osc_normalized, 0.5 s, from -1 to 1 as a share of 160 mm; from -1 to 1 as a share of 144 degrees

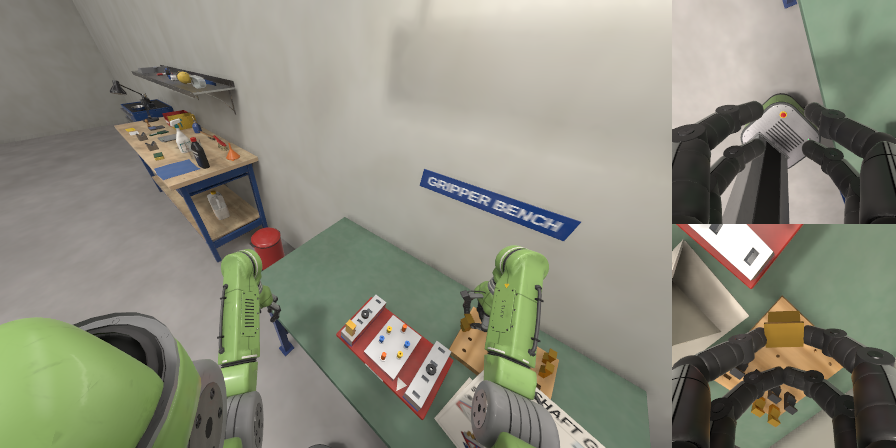R 570 -263 246, 1 0 -100, 95 32 0, 23, tips 18 -19 146, 18 20 146, -18 4 141, -18 -6 141. L 376 367 209, 0 0 -100, 71 -71 0, 33, tips 18 24 147, 18 -25 147, -18 -25 147, -18 25 146. Base. Camera 114 28 900, 72 25 -64, 33 -94 0

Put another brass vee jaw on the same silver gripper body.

[-0.080, 0.738, 0.051, -0.003, 0.001, 0.131, 0.87, 0.000, 0.000, 0.000, 0.000, 0.000, 0.000, 0.000, 0.000, 0.000, 0.000, 0.000, 0.000, 0.000, 0.002, -0.001, 0.000, 0.000, 0.000, 0.49, 0.000, 0.000, 0.000, 0.000, 0.000, 0.000, 0.000, 0.000, 0.000, 0.000, 0.000, 0.000, 0.000, 0.000, 0.000]
